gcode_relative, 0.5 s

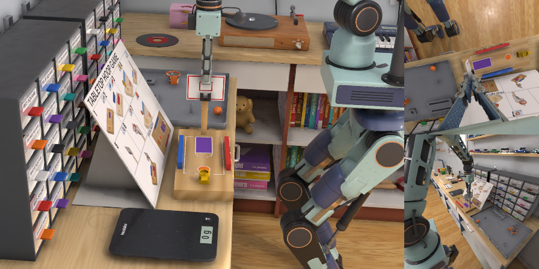R 451 267 204, 0 0 -100, -5 100 0, 4. Base. Camera 394 1775 795, 4 -89 -45, -100 -6 4

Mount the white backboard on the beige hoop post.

G91 G1 X0.0 Y-0.2 Z-1.2 A0.0 B0.0 C0.0 S31.6
